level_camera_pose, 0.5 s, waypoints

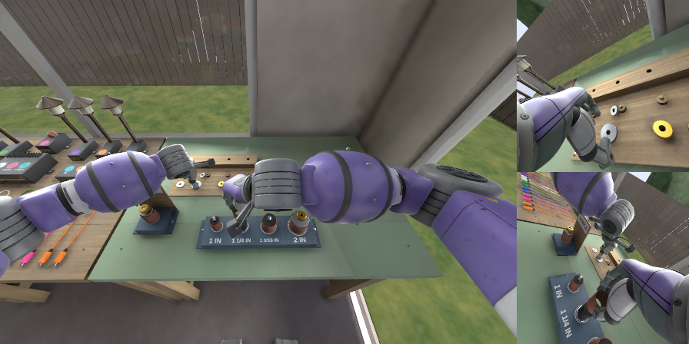R -50 398 227, 0 100 0, -64 0 77, 28, tips 15 25 124, 24 68 125, 7 69 125, -10 43 56. L -233 494 403, 0 100 0, 42 0 -91, 28, tips 16 -17 107, 16 -77 108, 6 -44 74, -10 -40 66. Base. Head 0 48. Camera 528, 0 74 67, 100 0 0
R488600307500600500436500577028t500500500i500500500m500500500r500500500 L442624351500600500542500409028t500500500i500500500m500500500r500500500 B500500500 E500500

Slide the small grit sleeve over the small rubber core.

R487603307500600500436500577014t501510498i499494499m499495498 Lr500500499
